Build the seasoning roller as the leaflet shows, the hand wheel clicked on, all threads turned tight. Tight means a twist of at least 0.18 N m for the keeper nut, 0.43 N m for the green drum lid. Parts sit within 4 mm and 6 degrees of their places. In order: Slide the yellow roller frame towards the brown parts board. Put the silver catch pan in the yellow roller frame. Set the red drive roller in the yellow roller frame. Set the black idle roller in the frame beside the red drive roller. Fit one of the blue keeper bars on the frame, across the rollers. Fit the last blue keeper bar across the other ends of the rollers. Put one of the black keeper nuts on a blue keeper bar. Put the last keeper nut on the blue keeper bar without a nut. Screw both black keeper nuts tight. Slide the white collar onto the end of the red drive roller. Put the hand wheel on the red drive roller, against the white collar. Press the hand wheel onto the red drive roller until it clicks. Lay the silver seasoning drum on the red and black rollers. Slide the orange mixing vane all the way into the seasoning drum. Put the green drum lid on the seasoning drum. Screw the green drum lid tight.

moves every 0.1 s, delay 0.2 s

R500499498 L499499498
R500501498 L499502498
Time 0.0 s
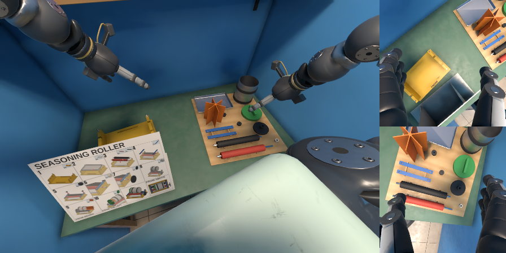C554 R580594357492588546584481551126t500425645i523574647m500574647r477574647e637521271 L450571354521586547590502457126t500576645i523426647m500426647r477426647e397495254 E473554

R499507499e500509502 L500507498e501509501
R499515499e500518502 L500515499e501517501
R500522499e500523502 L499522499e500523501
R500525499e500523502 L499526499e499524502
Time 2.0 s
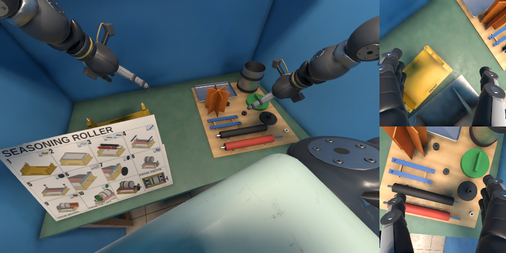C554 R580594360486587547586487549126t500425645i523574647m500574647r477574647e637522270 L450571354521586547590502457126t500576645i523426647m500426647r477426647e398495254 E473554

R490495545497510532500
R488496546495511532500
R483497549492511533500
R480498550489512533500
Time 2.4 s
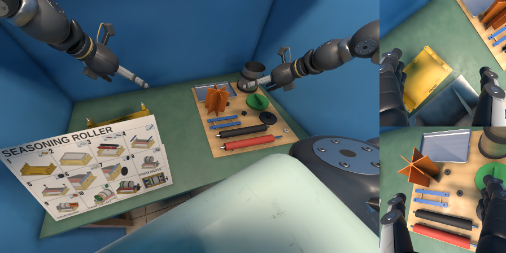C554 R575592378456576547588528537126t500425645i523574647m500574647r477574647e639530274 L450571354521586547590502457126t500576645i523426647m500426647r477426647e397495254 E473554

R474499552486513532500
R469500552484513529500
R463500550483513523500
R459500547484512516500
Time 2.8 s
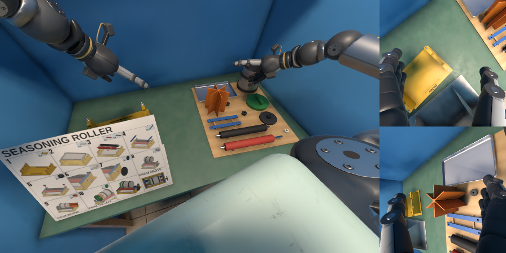C554 R565591401431557545568572512126t500425645i523574647m500574647r477574647e637540291 L450571354521586547590502457126t500576645i523426647m500426647r477426647e397495254 E473554

R454500542486511508500
R450501538489510500500e464516552
R445500534493507491500
R443498529497503483500
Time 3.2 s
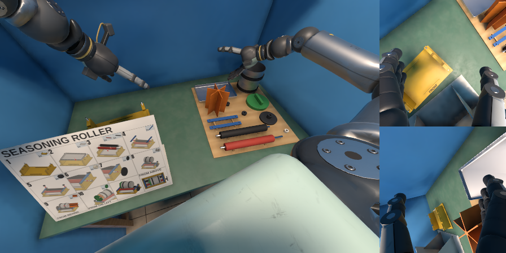C554 R547592421428553544552584483126t500425645i523574647m500574647r477574647e626550313 L450571354521586547590502457126t500576645i523426647m500426647r477426647e397495254 E473554

R442499523500498476500
R444497519503494471500
R454496513503492474500
R468496507502493480500
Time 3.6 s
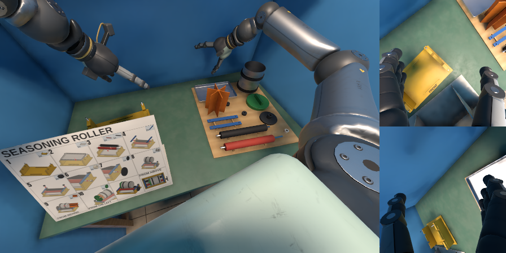C554 R526593432442569543568570478126t500425645i523574647m500574647r477574647e603551336 L450571354521586547590502457126t500576645i523426647m500426647r477426647e397495253 E473554

R485498502502496488500
hold
R502499498 L502499498
hold
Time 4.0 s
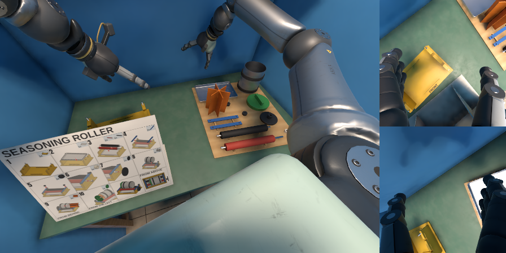C554 R512592437460582541587548488126t500425645i523574647m500574647r477574647e582544347 L451571354521586547590502457126t500576645i523426647m500426647r477426647e399495253 E473554

hold
hold
R498499497
R498498496
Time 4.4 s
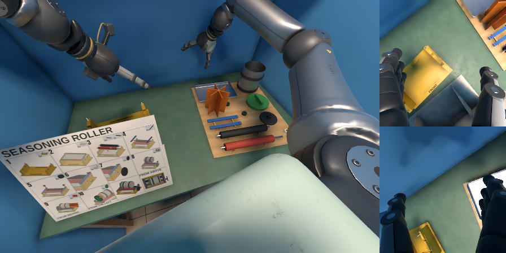C554 R512592437461582541587548488126t500425645i523574647m500574647r477574647e581544347 L451571354521586547590502457126t500576645i523426647m500426647r477426647e398495253 E473554

hold
hold
hold
hold
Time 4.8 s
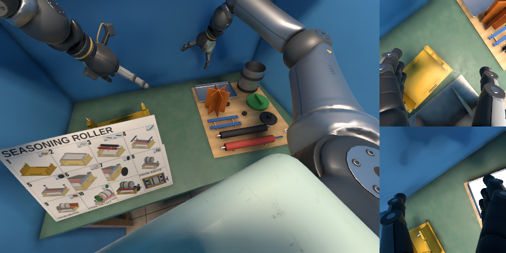C554 R511592436461582541587548488126t500425645i523574647m500574647r477574647e581544347 L451571354521586547590502457126t500576645i523426647m500426647r477426647e398495253 E473554

B500499500
B497493503
B491482508
B485470514
B481459518
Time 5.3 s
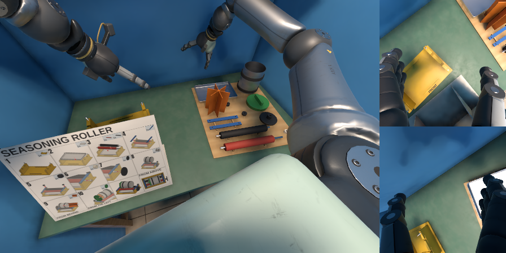C554 R512592436461582541587547488126t500425645i523574647m500574647r477574647e582544346 L451571354521586547590502457126t500576645i523426647m500426647r477426647e398495254 E473554

B477451521
B475445524
B474442526
B475444525
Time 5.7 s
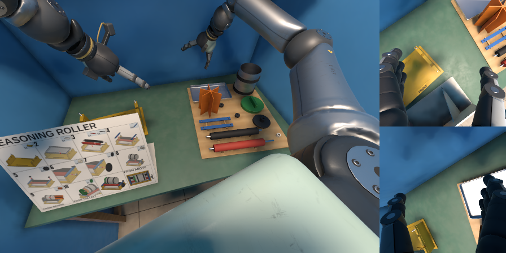C554 R512592436461582541587548488126t500425645i523574647m500574647r477574647e580544346 L451571354521586547590502457126t500576645i523426647m500426647r477426647e395495255 E473554

B476448523
B479454521
B482462517
B487473512
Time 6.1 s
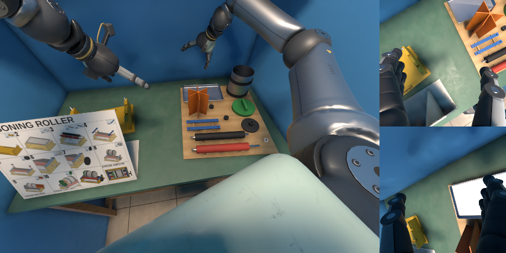C554 R511592436460582541587548488126t500425645i523574647m500574647r477574647e580544347 L451571354521586547590502457126t500576645i523426647m500426647r477426647e397495254 E473554

B493486506
hold
hold
hold
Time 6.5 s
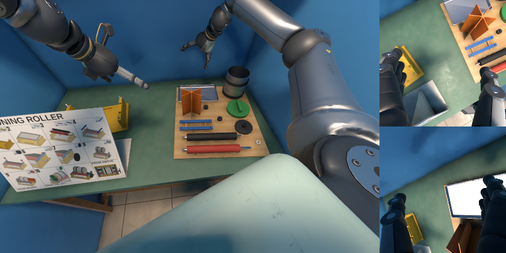C554 R510592436460582541587548488126t500425645i523574647m500574647r477574647e579544347 L450571354520586547590502457126t500576645i523426647m500426647r477426647e396495253 E473554

hold
hold
hold
hold
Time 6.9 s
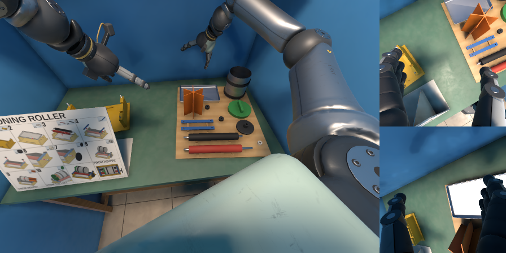C554 R512592436461582541587548488126t500425645i523574647m500574647r477574647e582544347 L451571354521586547590502457126t500576645i523426647m500426647r477426647e398495253 E473554

hold
hold
hold
L491502504501493501500t500497500i500503500m500503500r500503500
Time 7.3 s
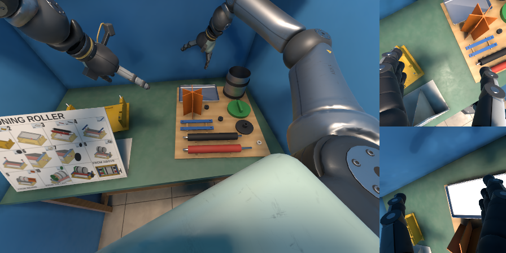C554 R511592436461582541587548488126t500425645i523574647m500574647r477574647e581544347 L451571354521586547590502457126t500576645i523426647m500426647r477426647e398495253 E473554

L482506510502486503500t500493500i500507500m500507500r500507500
L473517516505480504500t500490500i500510500m500510500r500510500
L466527520508477505500t500489500i500510500m500510500r500510500
L462535522506477503500t500490500i500510500m500510500r500510500
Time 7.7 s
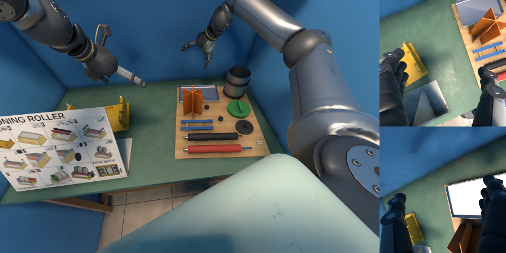C554 R511592436461582541587548488126t500425645i523574647m500574647r477574647e581544347 L445573357512585551595505470122t500571645i523431647m500431647r477431647e399495255 E473554

L462537523501480499500t500492500i500510500m500510500r500510500
L462540523493483496500t500494500i500511500m500511500r500511500
L465541521487485493500t500494500i500511500m500511500r500511500
L469545519485486492500t500494500i500511500m500511500r500511500
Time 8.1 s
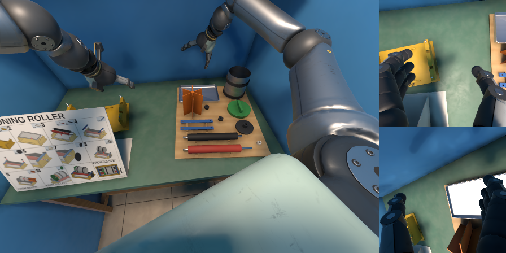C554 R511592436461582541587548488126t500425645i523574647m500574647r477574647e581544347 L431586366494582556600509499101t500561646i523442647m500442647r477442647e400502263 E473554

L474546516487488494500t500493499i500511500m500511500r500511500
L483539510492491497500t500492499i500511500m500511500r500511500
L490530504497494499500t500491500i500512500m500512500r500512500
L496515500500497500500t500490500i500512500m500512500r500512500
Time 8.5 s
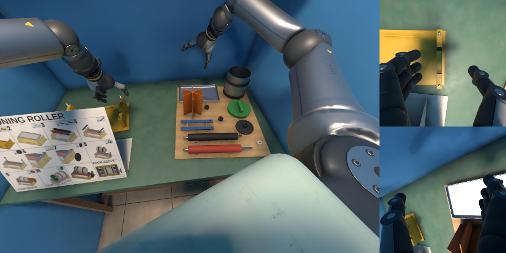C554 R511592436461582541587548488126t500425645i523574647m500574647r477574647e581544346 L416609375493593535598500520079t500553645i523457647m500457647r477457647e405516276 E473554

Lt500490500i500511500m500511500r500511500
Lt500490500i500505500m500505500r500505500
Lt500490500i500504500m500504500r500504500
Lt500489500
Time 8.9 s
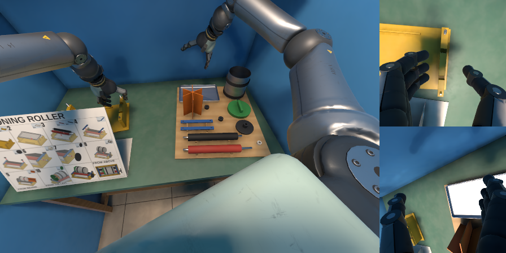C554 R511592436461582541587548488126t500425645i523574647m500574647r477574647e582544346 L415615376492594534597500524056t500543645i523470647m500470647r477470647e407522280 E473554

Lt500496500
Lt500489497i500507498m500507498r500507498
L499498497t500498500i500501500m500501500r500501500
Lt500496500
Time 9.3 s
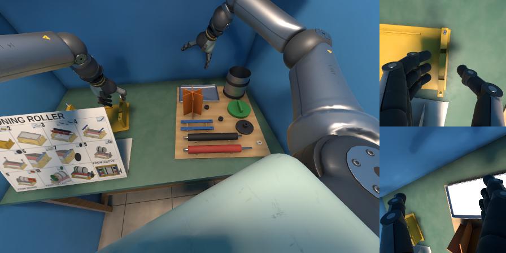C554 R511592436461582541587548488126t500425645i523574647m500574647r477574647e581544346 L415615376492594534597500524044t500534645i523472647m500472647r477472647e407522280 E473554

Lt500491498i500503499m500503499r500503499
Lt500498500i500499500m500499500r500499500
hold
L500507498
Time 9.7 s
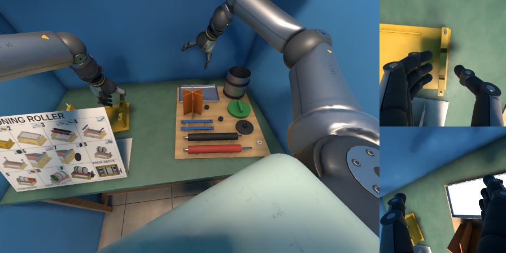C554 R511592436461582541587548488126t500425645i523574647m500574647r477574647e581544346 L415615376492594534597500524034t500527644i523476646m500476646r477476646e407522280 E473554

L501521498499499501500
L501531498i500499500m500499500r500499500e502525509
L501533498500500500500
L499531498
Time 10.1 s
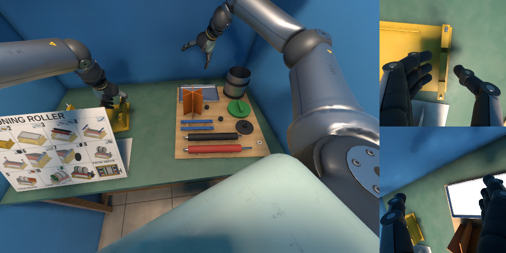C554 R511592436461582541587548488126t500425645i523574647m500574647r477574647e581544347 L415621376491594533597501525037t500528645i523474646m500474646r477474646e407524281 E473554

L499527498
L500520498
L500508498
L500501498
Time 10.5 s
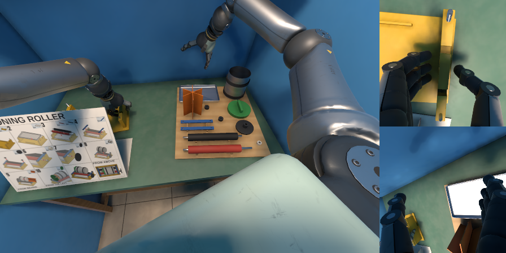C554 R511592436461582541587548488126t500425645i523574647m500574647r477574647e581544346 L415634375491594533597501525038t500528645i523473646m500473646r477473646e407534283 E473554

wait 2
Lt500497500i500503500m500503500r500503500
Lt500496500i500505500m500505500r500505500
hold
Lt500496500i500505500m500505500r500505500
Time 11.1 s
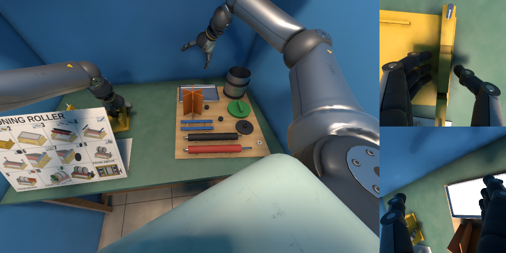C554 R511592436461582541587548488126t500425645i523574647m500574647r477574647e581544346 L415635376491594533597501525037t500528645i523474646m500474646r477474646e407535284 E473554

Lt500496500i500505500m500505500r500505500
Lt500496500i500505500m500505500r500505500
Lt500496500i500505500m500505500r500505500
Lt500496500i500505500m500505500r500505500
